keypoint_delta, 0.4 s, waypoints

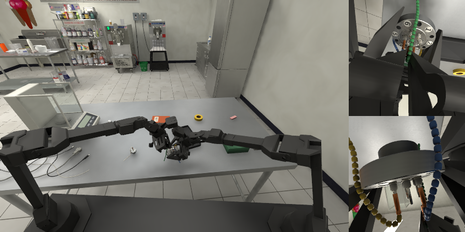R -28 565 471, -81 58 4, -6 -1 -100, 64. L -20 512 460, 53 84 13, -21 -1 98, 3. Camera 663, 0 58 81, 100 0 0

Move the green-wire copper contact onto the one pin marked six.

R500500500500500494500500506 L503504501501499495499499504
